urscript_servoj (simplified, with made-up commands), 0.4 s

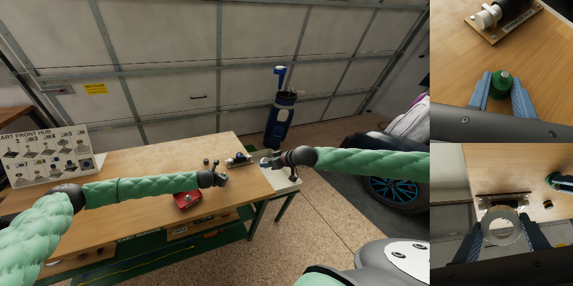R joints 46 91 -70 136 -138 37 -133, 584 -411 155, 64 25 -73, -34 94 3, 55. L joints 62 23 -96 110 22 -48 -126, 650 -206 24, 45 -61 -65, -80 -60 0, 30. Torso joints 727. Head -14 38. Camera 144 -27 699, 76 -19 -62, -24 -97 0
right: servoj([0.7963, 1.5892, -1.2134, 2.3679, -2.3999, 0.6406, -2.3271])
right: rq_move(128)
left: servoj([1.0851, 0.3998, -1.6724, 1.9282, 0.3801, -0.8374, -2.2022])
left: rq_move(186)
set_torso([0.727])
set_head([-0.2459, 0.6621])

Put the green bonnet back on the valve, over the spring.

right: servoj([0.7948, 1.5889, -1.2149, 2.3663, -2.4028, 0.6378, -2.3258])
right: rq_move(152)
left: servoj([1.1431, 0.3485, -1.6606, 1.8902, 0.4799, -0.8664, -2.2306])
left: rq_move(202)
set_torso([0.729])
set_head([-0.2469, 0.6619])
